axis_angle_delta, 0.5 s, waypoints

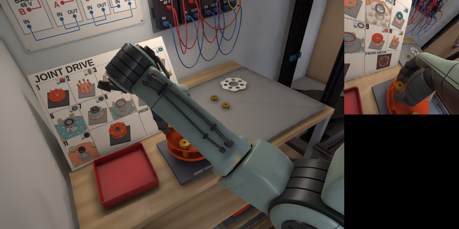R 583 88 112, 0 0 -100, 56 -83 0, 33, tips 20 31 148, 31 82 150, 8 82 150, -13 49 80. Base. Camera 155 265 504, 72 -31 -62, -48 -87 -11

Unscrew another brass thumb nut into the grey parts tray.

position: 0.0 0.0 -0.1; rotation: 0.38 -0.87 0.31 0.1; gripper: 2.2; thumb: 0.0 0.6 0.0; index: 0.0 -0.6 0.0; middle: 0.0 -0.6 0.0; ring: 0.0 0.0 -0.1
base: 0.0 0.0 0.0
